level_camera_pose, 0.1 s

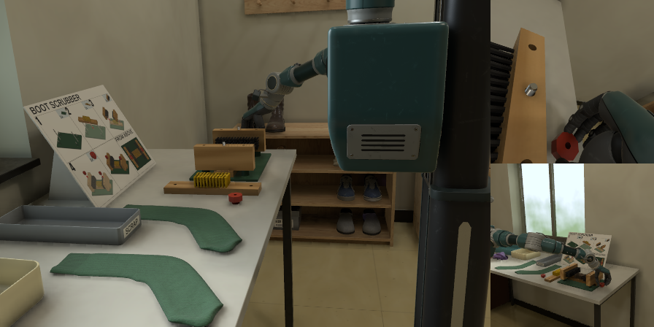R 12 369 1575, -1 100 -1, -77 0 64, 28, tips 15 24 124, 21 68 125, 4 66 125, -12 62 121, -27 63 109. Base. Camera 1176, -1 27 96, 100 5 0
R503592644499600499423500564028t500500500i500500500m500500500r500500500l500500500 B500500500

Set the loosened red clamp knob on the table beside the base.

R503596644499600499423500564013t501514497i499489497m500497499l500501500
